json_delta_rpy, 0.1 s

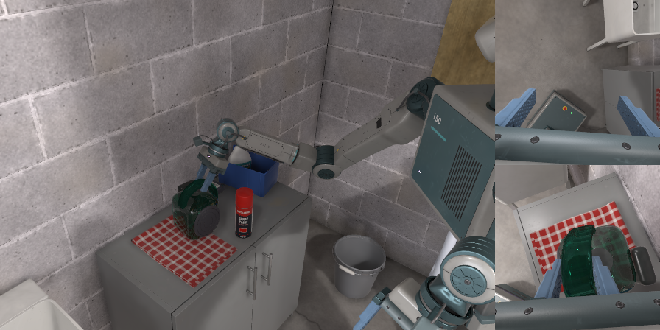R 708 -416 260, 44 24 -87, 48 -88 0, 37. L 414 383 488, 31 -5 -95, 54 -81 22, 110. Camera 689 735 1074, -10 -84 -54, -99 10 3

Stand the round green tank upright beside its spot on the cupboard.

{"right": {"position": {"x": 6.5, "y": 12.7, "z": -8.8}, "rotation": {"roll": 0.1, "pitch": -0.1, "yaw": -0.9}, "grip": 0.25}}
